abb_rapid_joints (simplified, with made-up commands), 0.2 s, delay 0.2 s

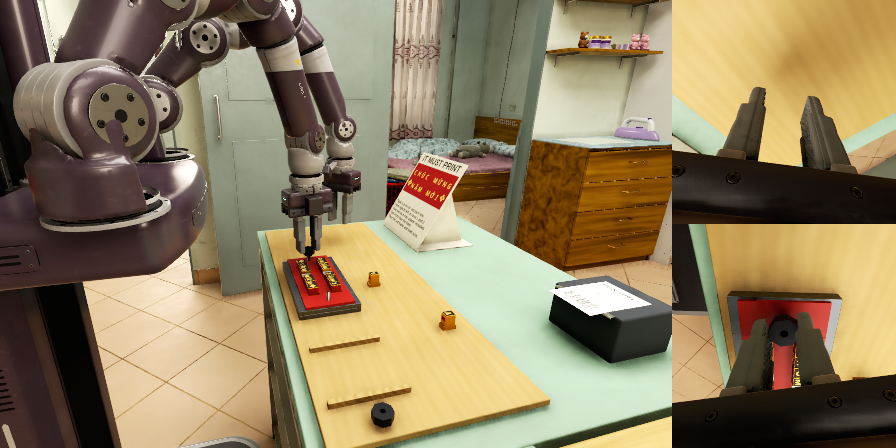R joints -44 32 34 88 0 26 122, 342 83 69, 0 0 -100, 98 22 0, 24. L joints 7 41 15 99 -1 24 35, 455 240 74, -1 1 -100, -66 75 1, 33. Torso joints 691. Base. Camera 204 -662 375, 25 91 -32, 97 -26 0
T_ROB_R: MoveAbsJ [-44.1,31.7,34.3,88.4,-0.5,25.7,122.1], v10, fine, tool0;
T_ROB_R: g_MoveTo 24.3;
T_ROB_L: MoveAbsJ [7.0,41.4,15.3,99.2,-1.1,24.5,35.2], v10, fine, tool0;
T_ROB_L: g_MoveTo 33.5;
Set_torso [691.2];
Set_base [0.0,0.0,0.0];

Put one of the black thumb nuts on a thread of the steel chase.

T_ROB_R: MoveAbsJ [-44.0,32.4,34.5,88.0,-0.6,25.3,122.1], v20, fine, tool0;
T_ROB_R: g_MoveTo 0.0;
Set_base [0.1,0.0,0.0];
